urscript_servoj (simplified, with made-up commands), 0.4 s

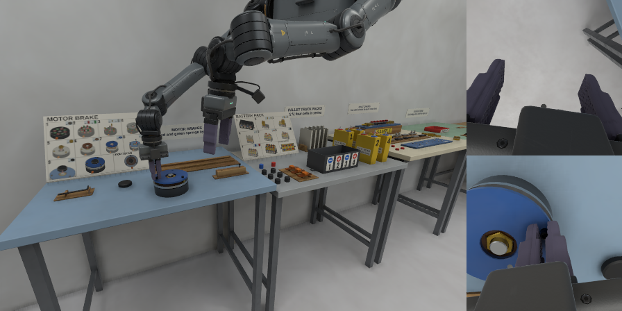R joints 46 13 -20 16 -39 -52 -30, 580 -321 916, 0 0 -100, 92 -38 0, 9. L joints 52 -6 -26 38 -76 -67 28, 588 6 1095, 3 -12 -99, -94 -34 1, 82. Torso joints 701. Base. Camera 984 382 1238, -74 -60 -31, -63 78 0
right: servoj([0.8012, 0.2252, -0.3405, 0.2821, -0.6775, -0.9074, -0.5234])
right: rq_move(230)
left: servoj([0.9121, -0.1053, -0.4569, 0.6691, -1.3340, -1.1626, 0.4863])
left: rq_move(33)
set_torso([0.701])
set_base([0.000, 0.000, 0.0000])

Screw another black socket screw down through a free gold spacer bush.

right: servoj([0.7187, 0.2123, -0.1917, 0.4112, -0.5757, -1.0326, 0.0715])
right: rq_move(238)
set_base([0.000, 0.000, -0.0004])
